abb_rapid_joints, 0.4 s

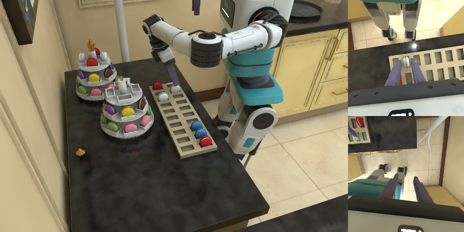R joints 134 52 -88 134 -45 97 -95, 240 -179 249, 0 0 -100, 0 -100 0, 50. L joints 96 36 -98 103 -69 89 -103, 372 127 69, -30 -6 -95, -21 98 1, 31. Torso joints 390. Base. Camera 472 1120 707, -7 -76 -64, -99 10 -1
T_ROB_R: MoveAbsJ [133.8,52.2,-88.1,133.5,-45.2,96.7,-95.3], vmax, fine, tool0;
T_ROB_R: g_MoveTo 50.0;
T_ROB_L: MoveAbsJ [96.3,36.2,-97.8,103.0,-68.6,89.0,-102.6], vmax, fine, tool0;
T_ROB_L: g_MoveTo 30.6;
Set_torso [390.1];
Set_base [0.0,0.0,0.0];

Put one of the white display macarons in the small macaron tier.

T_ROB_L: MoveAbsJ [93.5,35.7,-99.0,102.4,-71.3,86.7,-103.2], vmax, fine, tool0;
